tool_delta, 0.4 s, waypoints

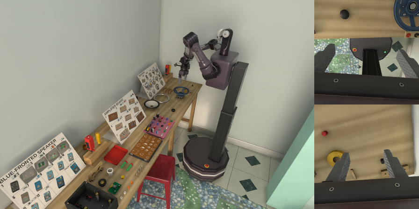R 368 1014 2142, 0 100 0, 61 0 79, 60. L 268 854 1659, 0 100 0, 54 0 84, 110. Base. Camera 1964, 2 57 82, 100 -3 0

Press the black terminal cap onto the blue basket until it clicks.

R500500500 L500500500 B491549399
